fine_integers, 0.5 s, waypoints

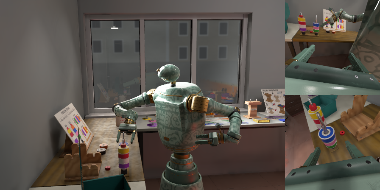R 519 19 940, 59 54 -59, 67 -74 0, 82. L 148 285 943, 62 -77 -15, -78 -63 -4, 110. Base. Camera 1172 1167 1419, -56 -81 -14, -82 57 -2
51915,1859,93988,-23726,-9217,-11995,8187,14825,28473,94283,18310,-9122,16014,11000,0,0,0

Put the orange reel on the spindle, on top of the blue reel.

52734,-16296,89540,-26406,-4438,-13291,8270,14839,28455,94311,18317,-9125,16014,11000,2,2,0
